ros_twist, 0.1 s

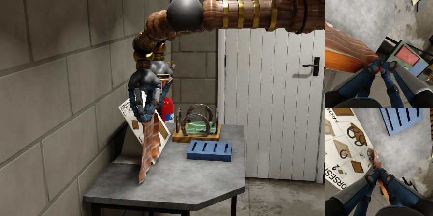R 721 -139 280, 0 7 -100, -31 95 7, 2, tips 0 -6 182, 8 5 183, 0 16 179, -12 1 181. L 722 90 280, -8 36 -93, -98 15 15, 8, tips 0 11 182, 9 0 183, -1 -17 183, -13 0 183. Base. Camera 364 1432 682, 20 -94 -26, -98 -20 -3

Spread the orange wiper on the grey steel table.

right_twist: {linear: {x: -0.140, y: 0.005, z: -0.124}, angular: {x: -0.07, y: 0.10, z: 0.10}}
right_gripper: {position: 0.000}
right_thumb: {thumb_x: 0.000, thumb_y: 0.000, thumb_z: 0.000}
right_index: {index_x: 0.000, index_y: 0.000, index_z: 0.000}
right_middle: {middle_x: 0.000, middle_y: 0.000, middle_z: 0.000}
right_ring: {ring_x: 0.000, ring_y: 0.000, ring_z: 0.000}
left_twist: {linear: {x: -0.139, y: 0.002, z: -0.121}, angular: {x: -0.01, y: -0.13, z: -0.16}}
left_gripper: {position: 0.000}
left_thumb: {thumb_x: 0.000, thumb_y: 0.000, thumb_z: 0.000}
left_index: {index_x: 0.000, index_y: 0.000, index_z: 0.000}
left_middle: {middle_x: 0.000, middle_y: 0.000, middle_z: 0.000}
left_ring: {ring_x: 0.000, ring_y: 0.000, ring_z: 0.000}
cmd_vel: {linear: {x: 0.000, y: 0.000}, angular: {z: 0.00}}
